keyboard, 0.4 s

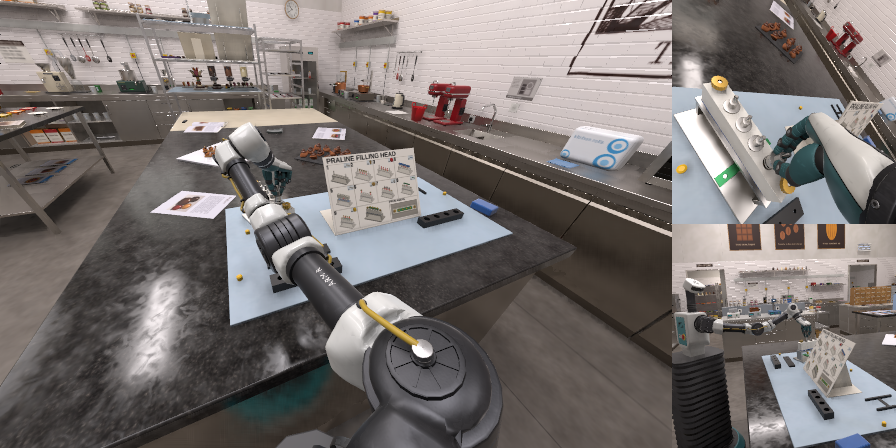R -193 365 699, 0 100 0, 37 0 93, 7, tips 14 33 124, 23 53 125, 6 56 126, -11 43 56, -22 42 51. Base. Head -58 34. Camera 563, 2 58 81, 100 -3 0

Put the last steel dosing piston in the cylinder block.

> d1 f3 w1 x7
